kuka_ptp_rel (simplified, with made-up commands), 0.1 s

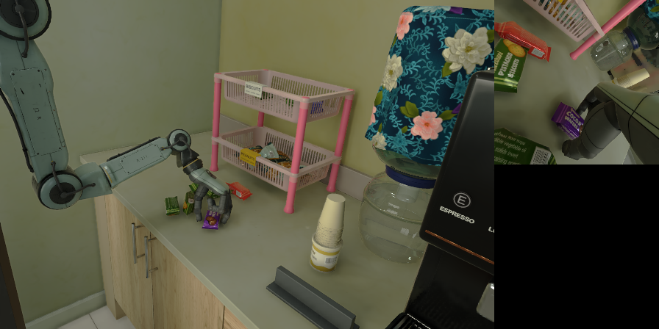R joints 16 -1 107 -34 -86 34, 460 -230 19, -22 -13 -97, 51 -86 0, 40, tips 19 14 149, 19 93 150, 8 53 89, -13 48 80. Torso joints 751. Base. Camera -292 -818 632, 77 49 -40, 56 -82 8

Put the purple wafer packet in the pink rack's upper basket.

GRIP(25.7)
SET_thumb({thumb_x -0.2, thumb_y 2.7, thumb_z 0.0})
SET_index({index_x 0.0, index_y -3.7, index_z 0.0})
